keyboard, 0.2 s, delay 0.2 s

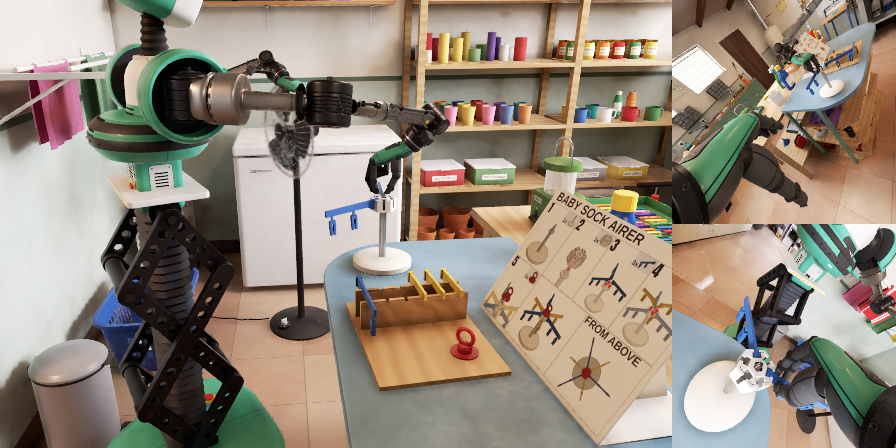R 113 404 1314, -9 99 3, -99 -10 9, 7, tips 15 34 125, 24 55 126, 6 57 126, -11 43 56, -22 41 51. L -124 280 1767, 19 97 -17, -75 26 61, 96, tips 15 12 123, 21 -106 124, 4 -106 125, -13 -107 122, -28 -104 102. Base. Camera 585, 0 35 94, 100 1 0

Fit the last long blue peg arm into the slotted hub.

R> r2 z10 ring 0 0 2 little 0 -1 3
